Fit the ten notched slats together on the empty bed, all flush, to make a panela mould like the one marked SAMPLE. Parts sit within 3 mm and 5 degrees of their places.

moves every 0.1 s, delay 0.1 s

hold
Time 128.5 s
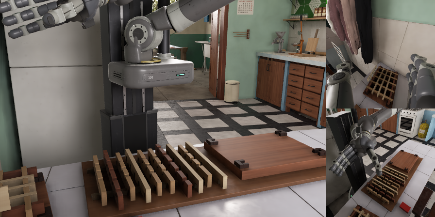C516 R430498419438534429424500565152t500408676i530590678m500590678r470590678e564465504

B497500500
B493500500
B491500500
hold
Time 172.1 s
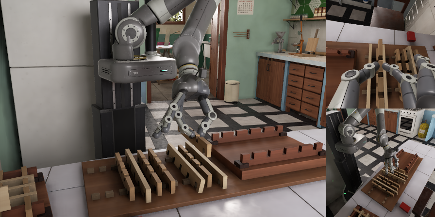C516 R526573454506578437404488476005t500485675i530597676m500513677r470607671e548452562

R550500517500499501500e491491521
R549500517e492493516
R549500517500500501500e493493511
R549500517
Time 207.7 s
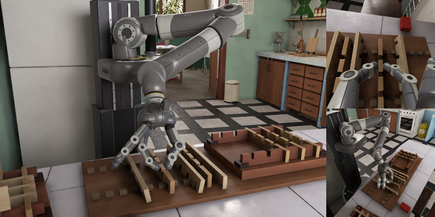C516 R499594443510580440404493474010t500482676i530623658m500516678r470625657e562496540

Rt500505498i500501499m500492497r500499501
Rt500516493i500498502m500475488r500494505
Rt500525486i500494505m500461476r500493506
Rt500528485i500491507m500458474r500493506
Rt500528485i500491507r500492506
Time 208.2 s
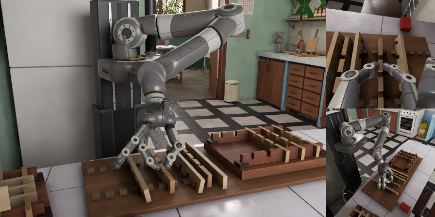C516 R499594443510580440404493474005t500485675i530619662m500513677r470619662e562496540

Ri500494505r500492506
R500496500i500497502r500492506
R500489500r500492505
R500479500i500498501r500492505
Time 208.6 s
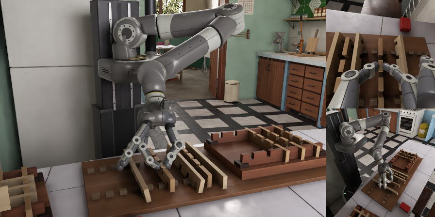C516 R499592443510580440404493474005t500485675i530609670m500513677r470611668e562495540

R500468500i500497502
R508464503i500497502r500494503
R522467508500500501500i500496502
R535475513500500502500i500498501r500496502
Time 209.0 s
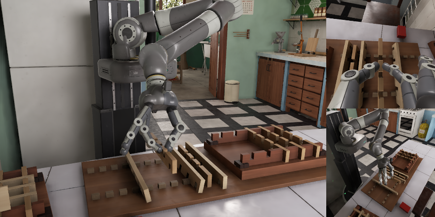C516 R501579444510580440404493474005t500485675i530606671m500513677r470602673e560483544

R544487517499500503500r500495502
R547496518499500503500i500497501
R549499518500500502500
R548500518500500502500r500497501
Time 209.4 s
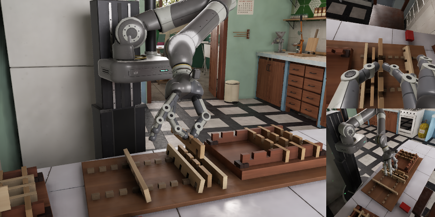C516 R521573452507580440404489474005t500485675i530602673m500513677r470597675e559474568

R547500518500500502500i500495502
R548500519500500502500
R548500519500500502500i500495502e484477517
R546500517500500502500e486479510
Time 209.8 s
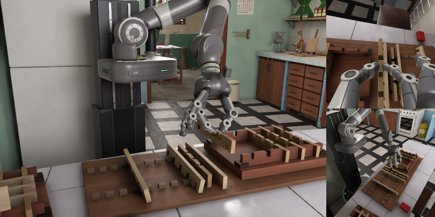C516 R542574460504580440404486474005t500485675i530597675m500513677r470594676e553466583

R543500515500500502500e494499517
R539500514e501517524
R534501514500500501500e503522523
R529502511500500501500e503522520
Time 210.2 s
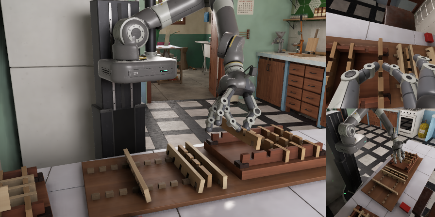C516 R561574467502580439405483474005t500485675i530595676m500513677r470594676e550466591

R521505508e503520514
R514506505e503515508
R507503503500500500500e501506503
hold
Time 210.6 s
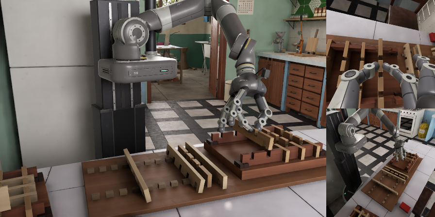C516 R570576470501579439405482474005t500485675i530595676m500513677r470594676e552475598

hold
hold
hold
R499501499
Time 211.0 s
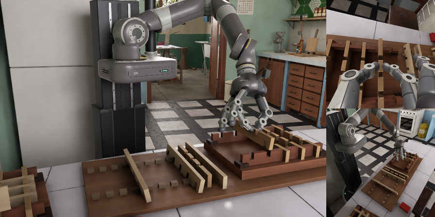C516 R570576470501580439405482474005t500485675i530595676m500513677r470594676e552475598

R500503499
R501504499
R500505500
R500505500
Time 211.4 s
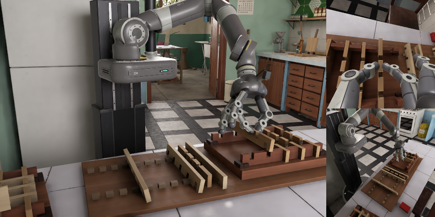C516 R570577470501579439405482474005t500485675i530595676m500513677r470594676e552475598

R500504500
R501502500
R502501501501501499500
R503501502
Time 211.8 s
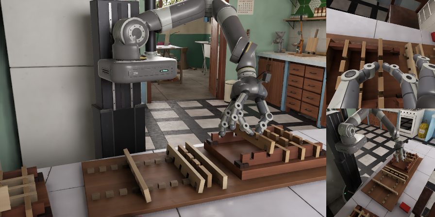C516 R570579470501580439405482475005t500485675i530595676m500513677r470594676e553476597

R501501500500500499500
R499502499501499498500
R497503499502500496500
R496504498501500495500
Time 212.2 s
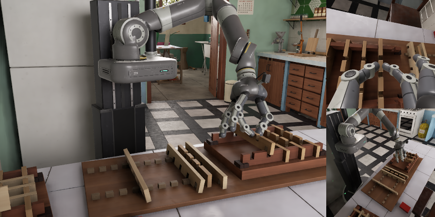C516 R571579470504580441404485475005t500485675i530595676m500513677r470594676e553474596

R496504499501500496500
R498504500502500496500
R499504500501500497500
R499504500500500498500e500497495
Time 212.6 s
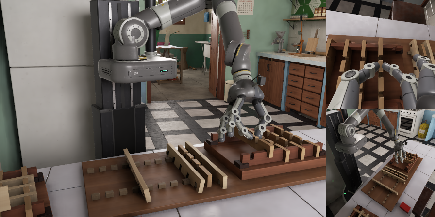C516 R570582470509581442404492474005t500485675i530595676m500513677r470594676e552467589

R500504500
R500502499
R501501498
R501500497
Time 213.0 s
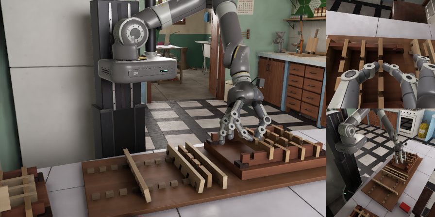C516 R570583469510581442404493474005t500485675i530595676m500513677r470594676e552467588

R500501498
R499503500
R499504501
R500504501
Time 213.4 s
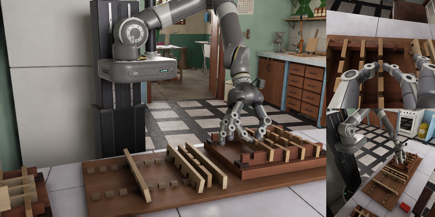C516 R570584469510581442404493474005t500485675i530595676m500513677r470594676e553468587

R500504501
R500505500
R500505499
R500505499
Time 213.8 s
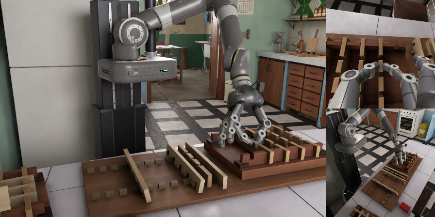C516 R570586469510581442404493474005t500485675i530595676m500513677r470594676e554470588

R500504500
hold
hold
R500500500
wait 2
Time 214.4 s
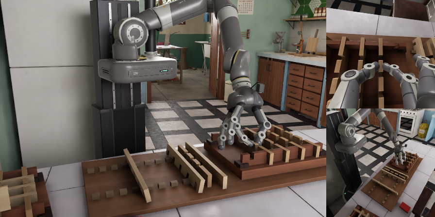C516 R570587469510581442404493474005t500485675i530595676m500514677r470594676e554471588

hold
Rt500518492m500471485
Rt500504498m500492497
Rt500499500m500501500
Rt500498500m500502500
hold
Rt500499500
R499497499
R499485499
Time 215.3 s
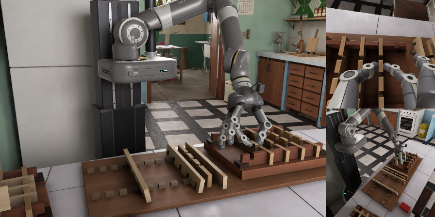C516 R570587469510581442404493474010t500483675i530595676m500516677r470594676e554471588

R493476497501500500500
R477478491503500501500t500499500i500507497r500507497
R464484485504500502500t500498500i500518490m500501500r500516491
R458492482504500502500i500520488m500502501r500517491
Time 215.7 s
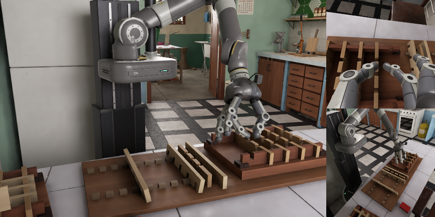C516 R565579468509582444404493474011t500482675i530596675m500516677r470595676e551462584

R455498482505500501500t500498501i500518488r500516490
R454499481505500501500i500513490r500514491
R455500481504501502500i500509493r500512491
R457501483504501502500i500506495r500509493
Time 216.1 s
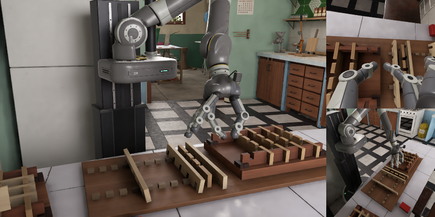C516 R545577460508586449404493473014t500480676i530619662m500518678r470616664e550456572

R461501485504500501500
R466504487503500501500
R473507489503500501500
R483511493
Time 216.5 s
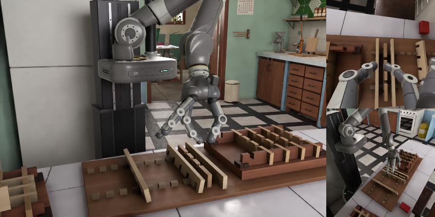C516 R528578453506589454404492473015t500480676i530624657m500518678r470624658e550455558

R491512496
R497507499
R500502500
hold
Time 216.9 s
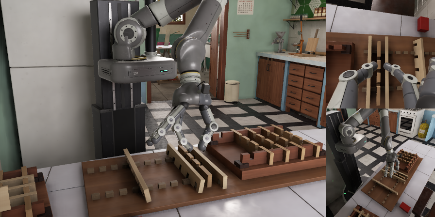C516 R523582451505590456404492473015t500480676i530624657m500518678r470624657e551459552

hold
R500510500
R500520500500500501500
R500521499
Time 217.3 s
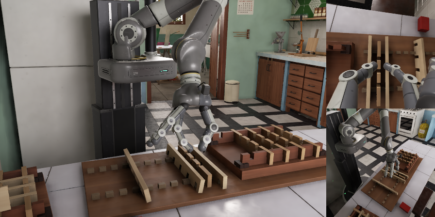C516 R523584451505590456404492473015t500480676i530624657m500518678r470624657e552460551

R500516500
R500509500
R500505500
R500503500m500501500
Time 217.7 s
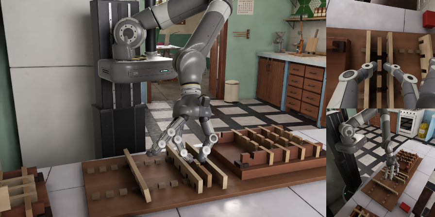C516 R523591450504590456404491473015t500480676i530624657m500518678r470624657e556468550

hold
Rt500499500
hold
Rt500495500m500506501
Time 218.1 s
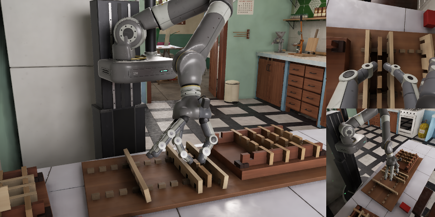C516 R523592450505590456404492473014t500480676i530624657m500517678r470624657e556468550

Rt500493500m500508501
Rt500493500m500508501
Rt500494500m500508501
hold
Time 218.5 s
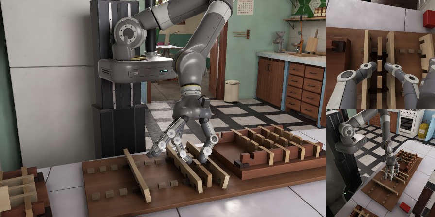C516 R523592450504589456404491473022t500476675i530624657m500522678r470624657e556468550

Rt500494501
hold
R501502500
Rt500494502m500506502
Rm500507502
hold
Rt500499502m500501502
Rt500502501m500498501
R500504500t500503501m500497501
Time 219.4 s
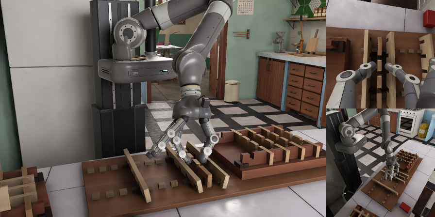C516 R523592450504589456404492473022t500476675i530624657m500522678r470624657e556468550

R500505500t500504500m500495500
R500504500t500504500m500495500
R500503499t500504500m500496500
R500502499t500503500m500496500
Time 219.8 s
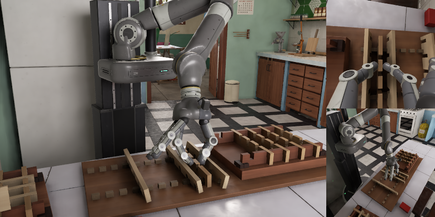C516 R523593451504590456404492473010t500482675i530624657m500515678r470624657e556470550

Rt500503499m500493498
Rt500514494i500495505m500476489r500497503
Rt500524487i500493506m500462477r500493506
Rt500526487i500493506m500461476r500491508
